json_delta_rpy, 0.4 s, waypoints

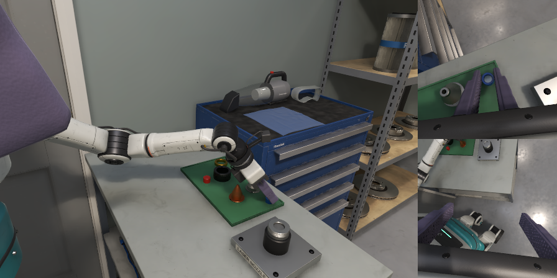R 338 -159 534, 16 39 -90, 42 -86 -30, 128. L 671 373 32, 59 13 -80, 21 -98 0, 24. Base. Camera 408 -280 533, 10 90 -43, 99 -9 4

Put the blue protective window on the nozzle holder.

{"left": {"position": {"x": -0.7, "y": -1.2, "z": 13.1}, "rotation": {"roll": 0.0, "pitch": -0.1, "yaw": 0.0}, "grip": 0.13}, "base": {"forward": -0.2, "left": 0.0, "turn_left": 0.0}}
